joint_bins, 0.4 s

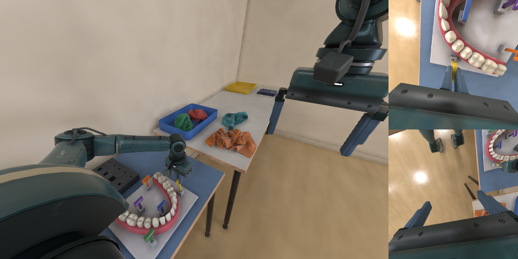R joints 125 11 -95 81 -56 98 -109, 417 6 493, 0 0 -100, 0 100 0, 110. L joints 56 67 -75 100 74 -76 35, 420 359 114, 0 0 -100, -2 100 0, 7. Torso joints 440. Base. Camera 103 52 650, 70 49 -52, 58 -82 0

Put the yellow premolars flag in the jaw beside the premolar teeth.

128 128 128 128 128 128 128 255 125 125 127 124 125 132 128 14 128 128 128 128
